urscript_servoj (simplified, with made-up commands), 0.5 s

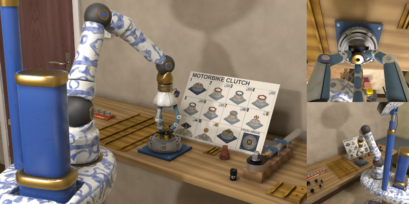R joints -2 22 -43 117 20 47 85, 387 -233 101, 0 -1 -100, -74 -67 1, 37, tips 0 -26 146, 23 14 147, -23 13 147. Torso joints 537. Base. Camera -1229 -635 693, 92 26 -28, 27 -96 0
servoj([-0.0409, 0.3875, -0.7565, 2.0466, 0.3447, 0.8265, 1.4882])
rq_move(189)
set_thumb([0.000, -0.026, 0.146])
set_index([0.023, 0.014, 0.147])
set_middle([-0.023, 0.013, 0.147])
set_torso([0.537])
set_base([0.000, 0.000, 0.0000])

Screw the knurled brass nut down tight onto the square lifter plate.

servoj([0.1570, 0.3307, -0.5118, 2.0498, 0.2076, 0.7961, 0.5607])
rq_move(188)
set_index([0.023, 0.014, 0.146])
set_middle([-0.023, 0.014, 0.147])
